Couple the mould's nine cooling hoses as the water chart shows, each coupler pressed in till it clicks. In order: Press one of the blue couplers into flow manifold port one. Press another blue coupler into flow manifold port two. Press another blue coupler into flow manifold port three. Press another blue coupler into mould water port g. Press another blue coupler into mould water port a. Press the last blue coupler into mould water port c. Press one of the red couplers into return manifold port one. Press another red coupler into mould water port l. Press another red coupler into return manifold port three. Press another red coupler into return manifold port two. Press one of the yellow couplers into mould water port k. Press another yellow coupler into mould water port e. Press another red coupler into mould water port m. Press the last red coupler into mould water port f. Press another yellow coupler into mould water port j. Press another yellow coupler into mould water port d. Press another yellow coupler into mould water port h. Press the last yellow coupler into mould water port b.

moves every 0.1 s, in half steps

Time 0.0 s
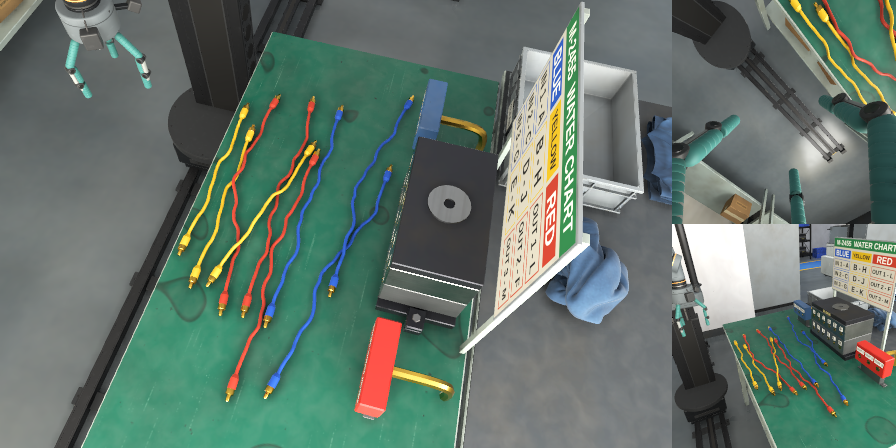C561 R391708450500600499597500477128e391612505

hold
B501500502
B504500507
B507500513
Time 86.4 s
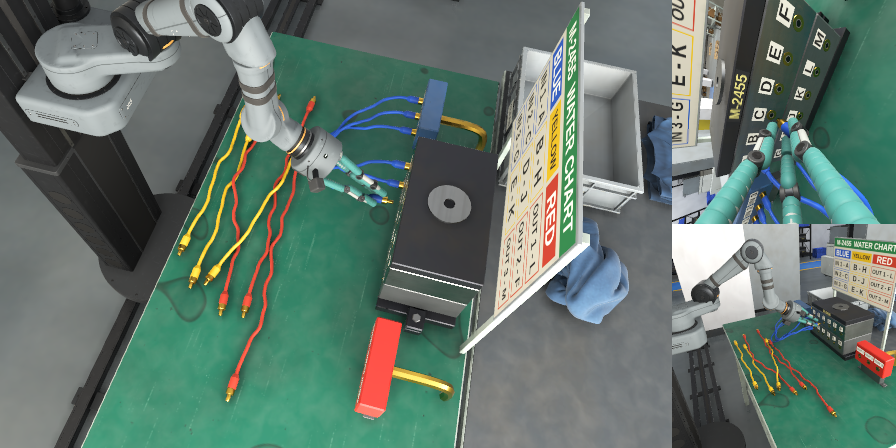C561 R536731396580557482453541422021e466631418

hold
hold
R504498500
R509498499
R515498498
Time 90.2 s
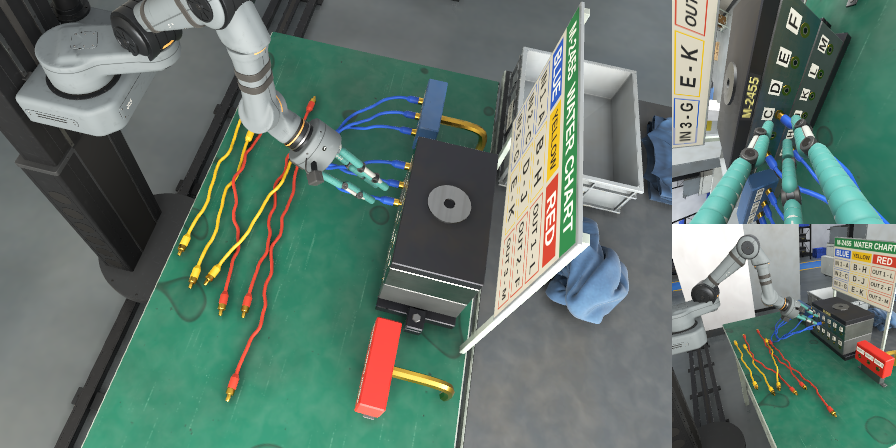C561 R534725397580557481452541422033e463626420

R475490506
R488494503
hold
R500500500
hold
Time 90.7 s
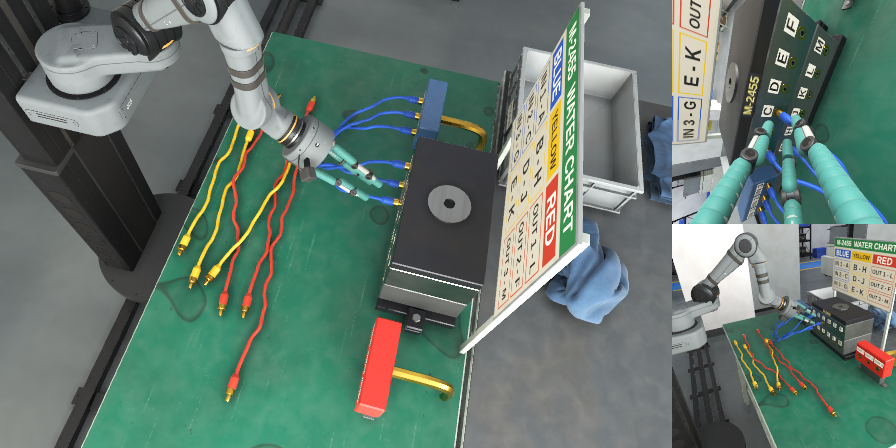C561 R532724397580558481452541422033e461624420

hold
R504504500499500498500
R510508496500500496500
R518514496500500496500
R525516494500500496500
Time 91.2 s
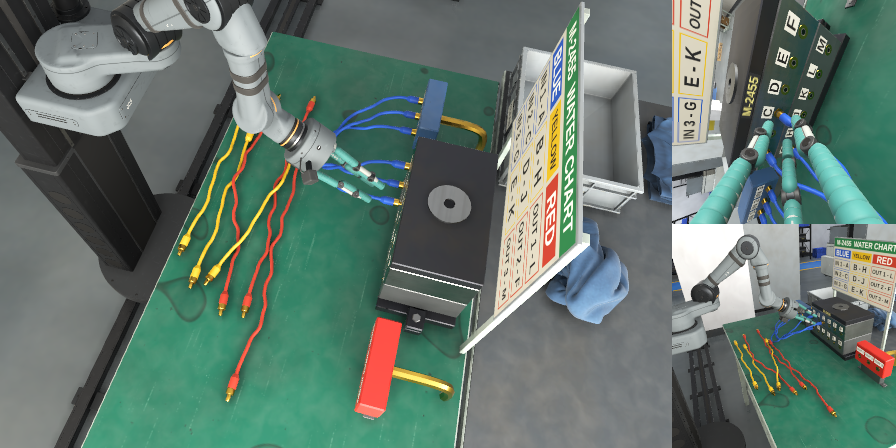C561 R534725397581556481453542422033e463627419

R530520495500500496500
R529522494497502495500
R525520494
R518516496499500498500
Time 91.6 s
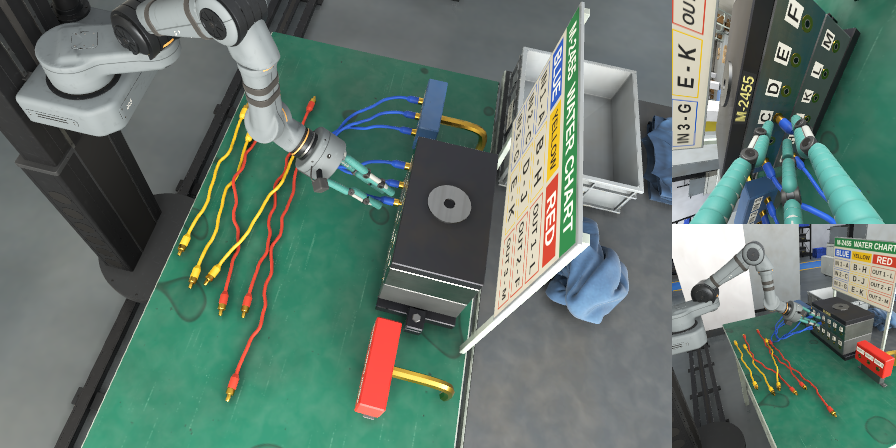C561 R540730396582553480454542422033e468634418

R512510497
R508508497
hold
hold
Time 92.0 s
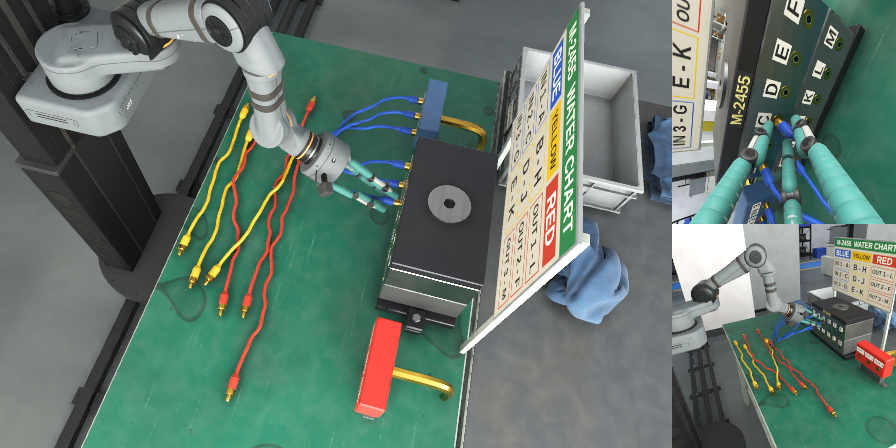C561 R542732395583553480454542422033e469636418

R498500501500500500477
hold
R500500500
hold
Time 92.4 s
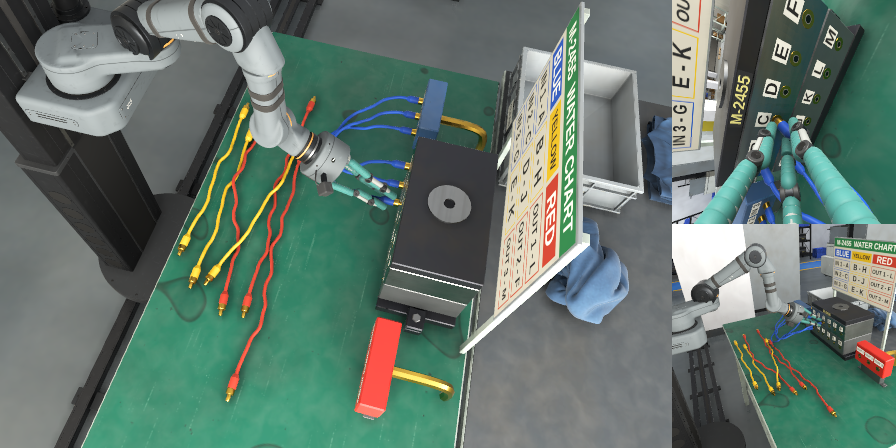C561 R542732395583553480454542422022e469636418

hold
hold
hold
hold
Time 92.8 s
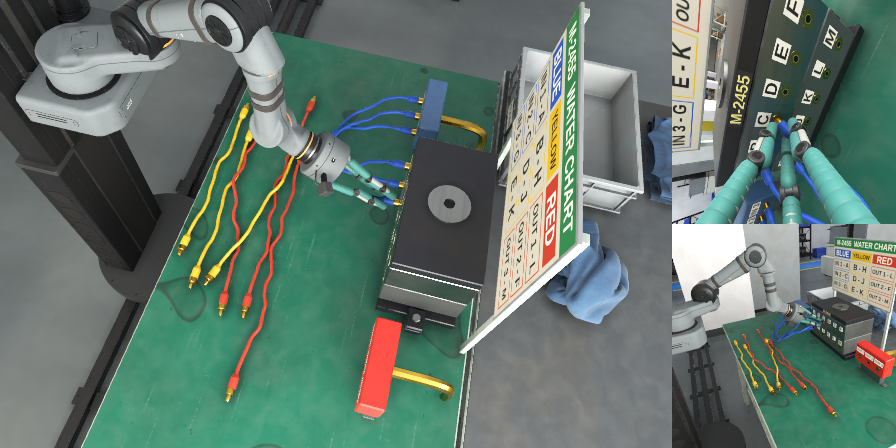C561 R542732395583553480454542422021e469636418

hold
hold
R508496497503500505500
R514492496504500510500
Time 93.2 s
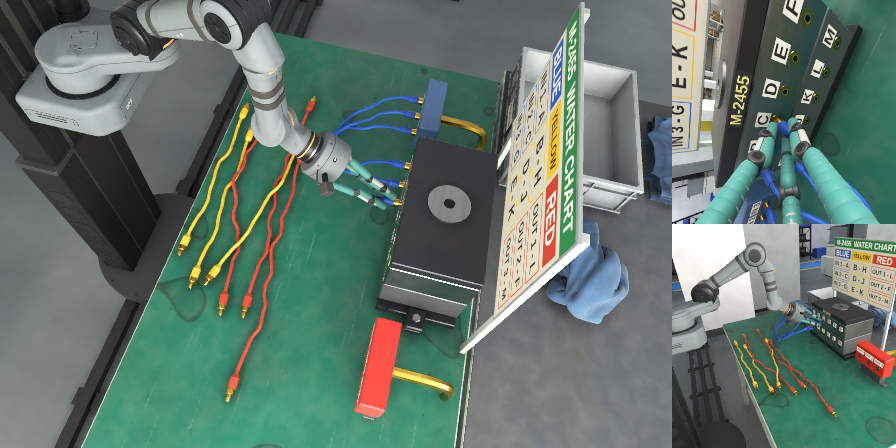C561 R542731395581556481453542423020e469635418

R520492494
R526494493
R531494493498498497500
R532494491
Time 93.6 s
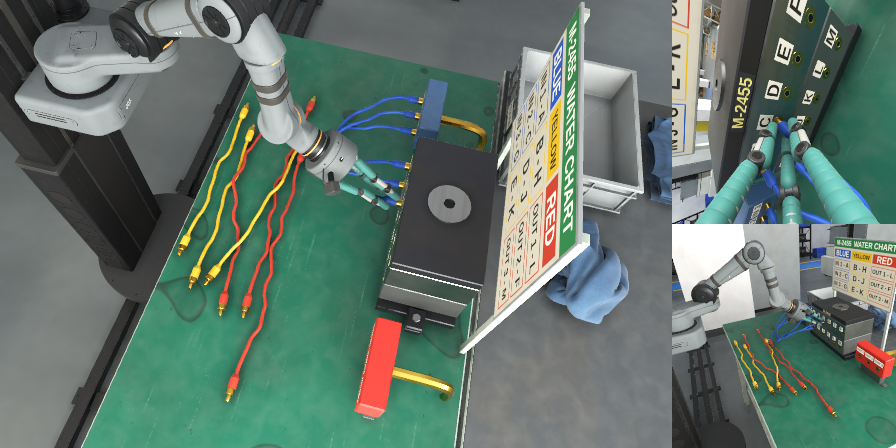C561 R543731395578559482451541423020e469633419

R527494495
R527492495
R529490494
R527490495
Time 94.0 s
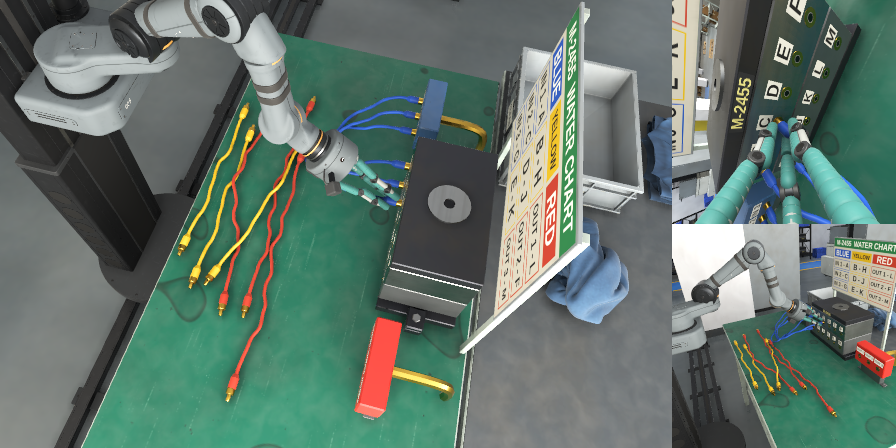C561 R543731395578560482451541423020e469632419

R521492496
R513494499
R504496500
R498498501
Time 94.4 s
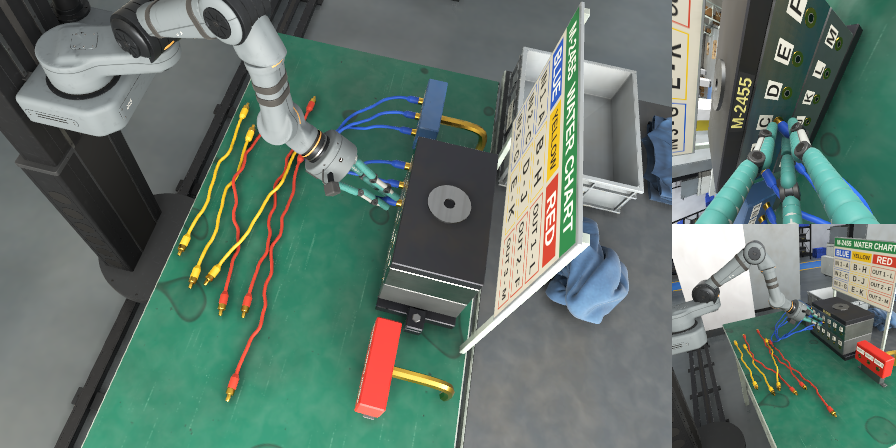C561 R543731395579558482452541422020e469633419

R497498502
hold
hold
R497498502500500500515
hold
